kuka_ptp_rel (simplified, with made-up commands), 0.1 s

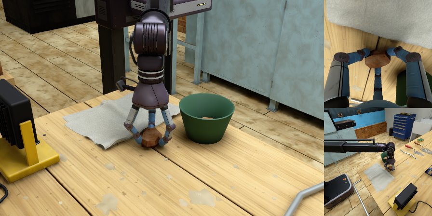R joints 45 272 276 0 -86 -120, 758 -713 871, 4 -5 -100, 26 96 -4, 47, tips 0 -30 146, 27 15 146, -29 17 147. Torso joints 637. Camera 1331 -1199 1369, -64 59 -49, 67 74 1

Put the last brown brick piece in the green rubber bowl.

GRIP(32.2)
SET_torso({t1 10.1})
